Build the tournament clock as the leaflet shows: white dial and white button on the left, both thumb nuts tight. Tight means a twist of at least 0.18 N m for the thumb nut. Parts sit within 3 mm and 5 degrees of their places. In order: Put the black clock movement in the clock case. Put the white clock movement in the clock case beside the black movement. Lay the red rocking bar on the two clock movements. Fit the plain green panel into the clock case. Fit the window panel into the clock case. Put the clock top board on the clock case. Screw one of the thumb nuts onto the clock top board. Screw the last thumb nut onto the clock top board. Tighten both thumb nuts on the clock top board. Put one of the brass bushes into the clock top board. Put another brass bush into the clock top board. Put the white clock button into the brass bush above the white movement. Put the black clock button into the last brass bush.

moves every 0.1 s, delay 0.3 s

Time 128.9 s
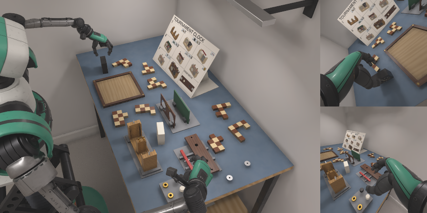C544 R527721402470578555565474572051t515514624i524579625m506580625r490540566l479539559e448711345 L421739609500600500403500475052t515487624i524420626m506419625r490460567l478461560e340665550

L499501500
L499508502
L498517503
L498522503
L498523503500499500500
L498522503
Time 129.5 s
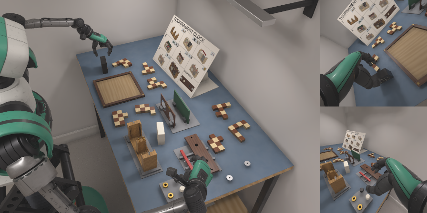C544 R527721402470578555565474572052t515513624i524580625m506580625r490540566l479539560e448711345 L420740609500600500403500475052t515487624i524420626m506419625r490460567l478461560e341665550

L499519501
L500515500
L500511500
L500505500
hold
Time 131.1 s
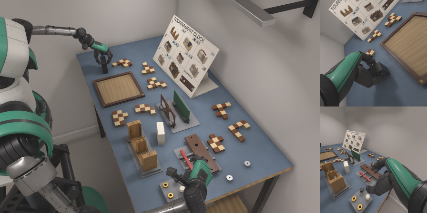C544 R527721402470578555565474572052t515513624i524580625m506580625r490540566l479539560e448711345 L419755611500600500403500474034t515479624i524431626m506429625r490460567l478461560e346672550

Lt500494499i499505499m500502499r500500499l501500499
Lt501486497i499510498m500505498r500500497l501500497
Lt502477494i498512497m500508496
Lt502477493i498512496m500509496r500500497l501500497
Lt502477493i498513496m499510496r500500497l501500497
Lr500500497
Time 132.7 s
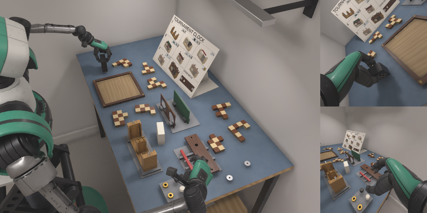C544 R527721402470578555565474572052t515513624i524580625m506580625r490540566l479539560e448711345 L420750610500600500403500474027t515476624i524435626m506434625r490459557l479460552e343669550

L519487451500499500500r500498499l500499500
L519487450500499500500
L519486450500499500500
L520486451500498500500
L520487451
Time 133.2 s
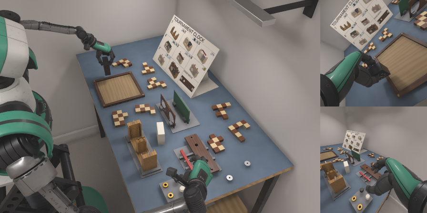C544 R527721402470578555565474572052t515513624i524580625m506580625r490540566l479539560e448711345 L429741587499600501404500473027t515476624i524435626m506434625r490458556l478459551e336660548

L520486451501499500500
L520486450
L520486451500499500500
L519487451500499501500
L519487451
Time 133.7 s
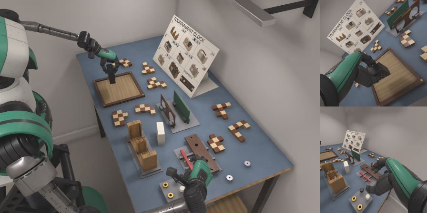C544 R527721402470578555565474572052t515513624i524580625m506580625r490540566l479539560e448711345 L439734560499600502404500471027t515476624i524435626m506434625r490457556l478458551e336660548

L520487451501499500500e529521505
L520486451e534521504
L519486450501499500500e540522502
L519487450
L520487451
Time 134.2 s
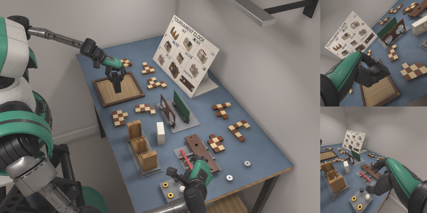C544 R527721402470578555565474572052t515513624i524580625m506580625r490540566l479539560e448711345 L450728534499600503405500469027t515476624i524435626m506434625r490457556l478458551e347669551

L520486451501499501500
L519487451
L519487450501499500500
L519488450e554510478
L519490450e553506474
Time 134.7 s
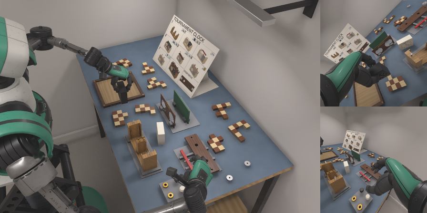C544 R527721402470578555565474572052t515513624i524580625m506580625r490540566l479539560e448711345 L461721508498600504406500467027t515476624i524435626m506434625r490457556l478458551e371681549

L520493451501499500500e551505469
L520497450e548505465
L520498449501499500500e544502462
L520499449e540501459
L520498449e536499458
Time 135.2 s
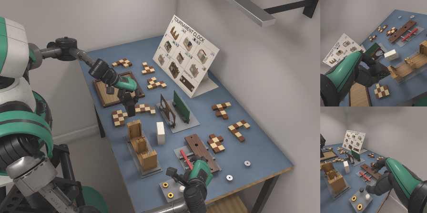C544 R527721402470578555565474572052t515513624i524580625m506580625r490540566l479539560e448711345 L472716481498600505406500465027t515476624i524435626m506434625r490457556l478458551e400687536

L518500452500499499500e532491461
L517501456501499499500e529478466
L513505468e520478476
L507513484e508492488
L501514496499499500500e501502497
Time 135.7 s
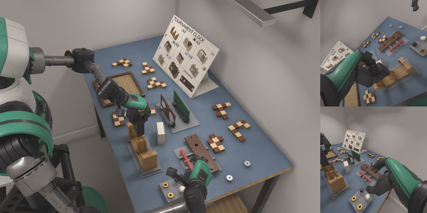C544 R527721402470578555565474572052t515513624i524580625m506580625r490540566l479539560e448711345 L483716454497600506407500464027t515476624i524435626m506434625r490457556l478458551e421686515

L499507500
hold
hold
L500499500
hold
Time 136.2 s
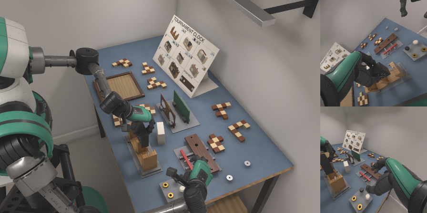C544 R527721402470578555565474572052t515513624i524580625m506580625r490540566l479539560e448711345 L486720445497600507407500462027t515476624i524435626m506434625r490457556l478458551e426682508

hold
hold
L501504500
L502509499500499500500
L503512499
L503512499499498500500
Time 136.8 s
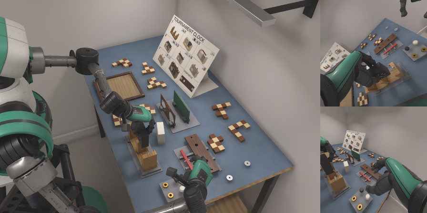C544 R527721402470578555565474572052t515513624i524580625m506580625r490540566l479539560e448711345 L486720445497600506407500462027t515476624i524435626m506434625r490457556l478458551e426682508

L503511499
L502509499
L501507499
L501505498
L500503498
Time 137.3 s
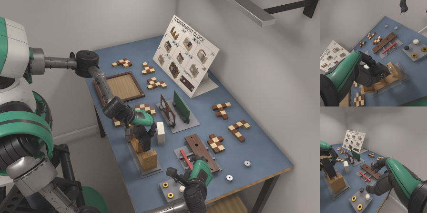C544 R527721402470578555565474572052t515513624i524580625m506580625r490540566l479539560e448711345 L488726444497600506408499460027t515476624i524435626m506434625r490457556l478458551e426685507

L500502499499500500500
L499501500498500499500
L499500501498500499500
L499501502498500499500
L499502502498500499500
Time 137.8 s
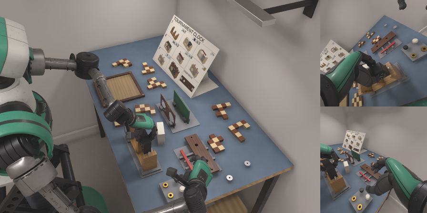C544 R527721402470578555565474572052t515513624i524580625m506580625r490540566l479539560e448711345 L488730443497600505408499460027t515476624i524435626m506434625r490457556l478458551e425686506

L499502502498500499500
L499503502498500499500
L499504502498500499500
L499506501
L499506501499500500500
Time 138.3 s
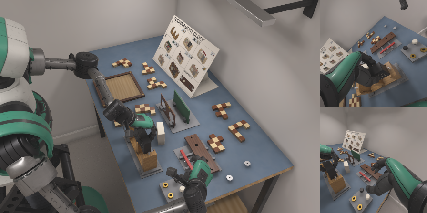C544 R527721402470578555565474572052t515513624i524580625m506580625r490540566l479539560e448711345 L488731444499600501408500460027t515476624i524435626m506434625r490457556l478458551e424687508

L500506500
L500504500
hold
hold
hold
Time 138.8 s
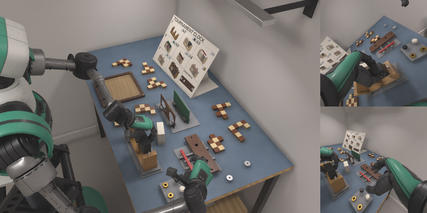C544 R527721402470578555565474572052t515513624i524580625m506580625r490540566l479539560e448711345 L488734445500600499408499460027t515476624i524435626m506434625r490457556l478458551e422689510

hold
L500509500
L500521500
L499527501e496508499
L500527501e496507499
L500522501e497507499
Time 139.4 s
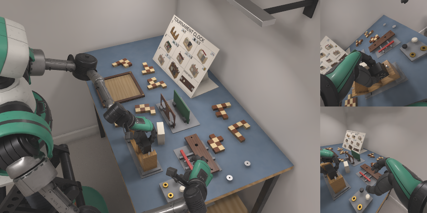C544 R527721402470578555565474572052t515513624i524580625m506580625r490540566l479539560e448711345 L488738445499600499408499460027t515476624i524435626m506434625r490457556l478458551e422690509

L499517500499500500500e497507499
L499512500e498505499
L500509500
L500505500
hold
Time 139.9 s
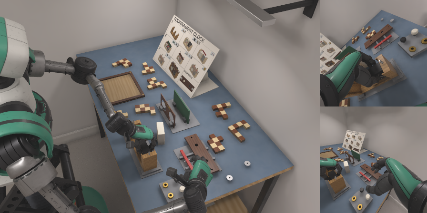C544 R527721402470578555565474572052t515513624i524580625m506580625r490540566l479539560e448711345 L488750445499600498408499460027t515476624i524435626m506434625r490457556l478458551e420694509

hold
L500500500t500489497i499507498m500505498
Lt500501500i500501500m500501500
Li500499500m500499500
Lt500501500i500498500m500498500
Lt500501500i500497500m500497500
Lt500502500i500497500m500497500
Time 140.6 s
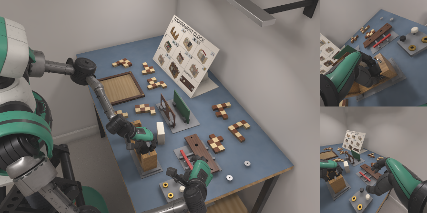C544 R527721402470578555565474572052t515513624i524580625m506580625r490540566l479539560e448711345 L488752445500600498408499460028t514478624i524435626m506434625r490457556l478458551e420695508

Lt500507500i500490500m500491500r500502504l501502502
Ll500501503
Lt501503500r500502507l501502505
Ll500501504
Lr500500504
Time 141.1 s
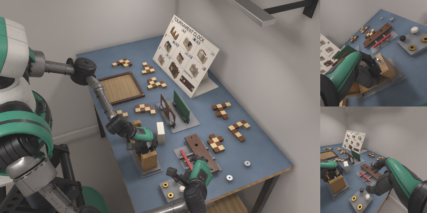C544 R527721402470578555565474572052t515513624i524580625m506580625r490540566l479539560e448711345 L488752445499600498408499460042t514483624i524426626m506427625r490458558l478459552e420695508

Lt500499500r500500502l500500502
Lr500500502
Ll501500502
Lr500500501
hold
L500495500
L500487500
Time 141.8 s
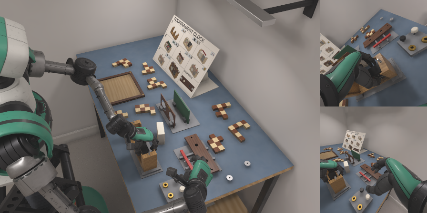C544 R527721402470578555565474572052t515513624i524580625m506580625r490540566l479539560e448711345 L488752445499600498408499460046t515484624i524423626m506423625r490459565l479461559e420695508

R498501506498502500500 L500481501
R495503516496504500500 L499479501
R490506528493508499500 L499477507499500499500
R486508539491511499500 L500475518497502498500
R484509546489513499500 L501477532495505497500e483488536
R484509548488513499500 L501483545492507495500e470489547
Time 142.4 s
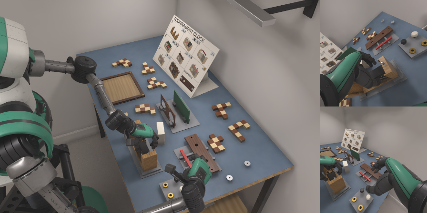C544 R526722405472580554567476571052t515513624i524580625m506580625r490540566l479539560e446712345 L488745445500600498408499460046t515484624i524423626m506423625r490459566l479461559e420693509

R484510548488513499500 L502488553490508494500e459492551
R484510548488514498500 L502491555490508494500e454493547
R484510548488514498500 L502491554490508494500e453491540
R485510547489514499500 L502490554490509494500
R485510547489514499500 L502490554490509494500
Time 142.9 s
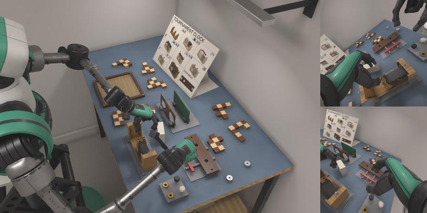C544 R518727428484590541581489557052t515513624i524580625m506580625r490540566l479539560e443717348 L489734463507599487405502469046t515484624i524423626m506423625r490459566l479461559e408688529

R485511548488514498500 L502491555490508494500
R485511548487514498500 L502491555490508494500
R485510548488513499500 L502490555489508494500
R485509547488513499500e509492552 L503489555490508493500
R486510545488513498500e516482546 L504490555490508493500
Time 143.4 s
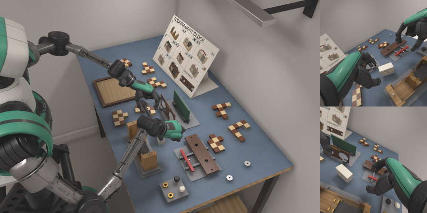C544 R510733453494597524593497536052t515513624i524580625m506580625r490540566l479539560e446720367 L490729492514594469402509484046t515484624i524423626m506423625r490459566l479461559e385683545

R489508538490511498500e516479539 L504490553490508493500
R492506528493508499500e507485532 L503490551490508493500
R495503516496505500500 L502491543492508494500
R498501506 L502493531494506495500
L501495518496503497500
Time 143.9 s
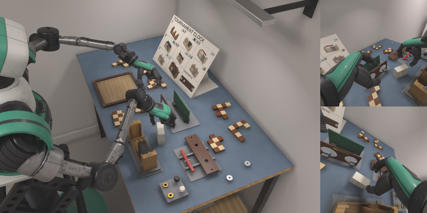C544 R503738476500600504599500513052t515513624i524580625m506580625r490540566l479539560e453714392 L492724521519584450402519495046t515484624i524423626m506423625r490459566l479461559e376681549

L500498507
hold
R499499500 L500500499
hold
hold
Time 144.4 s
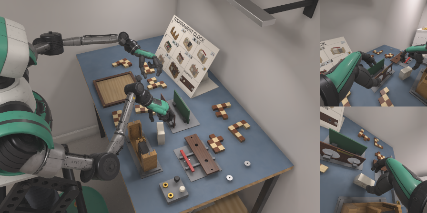C544 R502739480500600500600500509052t515513624i524580625m506580625r490540566l479539560e453712398 L492721536520577440403526501046t515484624i524423626m506423625r490459566l479461559e379685547

R500500500
R500505500
R501513500
R501520500
R501523500500499500500
R501523500
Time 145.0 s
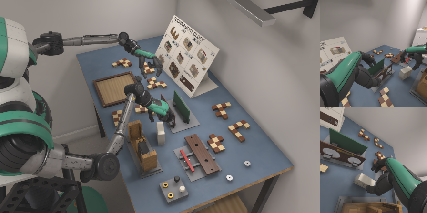C544 R502740481500600500600500509052t515513624i524580625m506580625r490540566l479539560e453713398 L492721535520578440403526501046t515484624i524423626m506423625r490459566l479461559e379685547

R501521500
R500517500
R500513500
R499508500
hold
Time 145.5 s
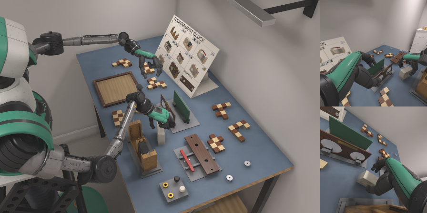C544 R502752481500600500599500510052t515513624i524580625m506580625r490540566l479539560e450715397 L492721535520578440403526501046t515484624i524423626m506423625r490459566l479461559e379685547

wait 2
Rt500506500i500495500m500495500
hold
Ri500495500m500495500
Rt500504500i500495500m500495500
Rt500504500m500495500
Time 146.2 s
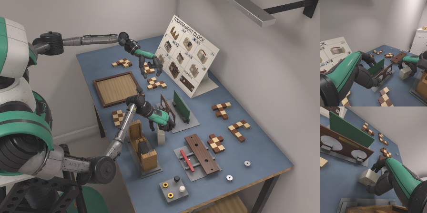C544 R502755481500600500600500510050t515514624i524579625m506579625r490540566l479539560e449716397 L492721535520578440403526501046t515484624i524423626m506423625r490459566l479461559e379685547

Rt500504500i500496500m500495500
Rt500504500i500496500m500495500
Rt500504500i500496500m500495500
Rt500504500i500496500m500495500
Rt500499500i500496500m500500499
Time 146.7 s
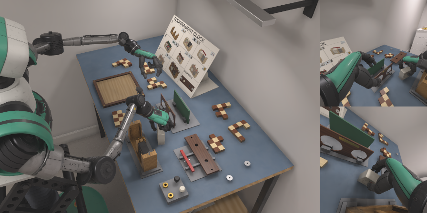C544 R502755481500600500600500510034t515522624i524571625m506571625r490540566l479539560e449716397 L492721535520578440403526501046t515484624i524423626m506423625r490459566l479461559e379685547

Rt500505499i500499500m500497499l500500499
Rt501514497i499496499m500494498r500500498l500500498
Rt502522494i499493498m500490497r500500497l501500497
Rt502522494i499491497m500489496r500500497
Rt502522494i499489497m500488496r500500497l501501497
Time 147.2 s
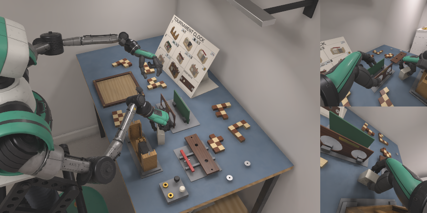C544 R502755481500600500600500510029t515523625i524568626m506568625r490540566l479539560e449716397 L492721535520578440403526501046t515484624i524423626m506423625r490459566l479461559e379685547

Rr500500497
Rr500500497l500500498
Rr500500497l500500498
hold
R500495500m499489496r500501497l500501498 Lt500494500i500507499m501505500
R500487500 Lt500489500i500512499m501511500
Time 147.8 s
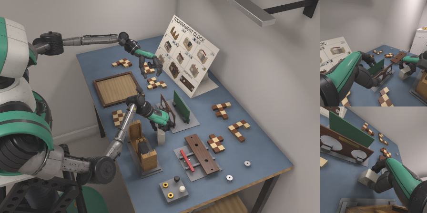C544 R502755481500600500600500510027t516525624i524567625m507567625r490540561l479540555e449716397 L492721535520578440403526501046t515484624i524423626m506423625r490459566l479461559e379685547

R499474499 Lt500497500i500502500m500501500
R495462499500498500500r499501499l500501498e509492499 Lt501490498i499504499m500504498r500500498l500500499
R492454498499497499500 Lt500498500i500503500m500504500r500500501l500500501
R489451496499497499500 Lt500497500m500504500r500500501
R486450495499496500500i499490497r500501499e510490501 L500500500t499499501i500503501m500503501
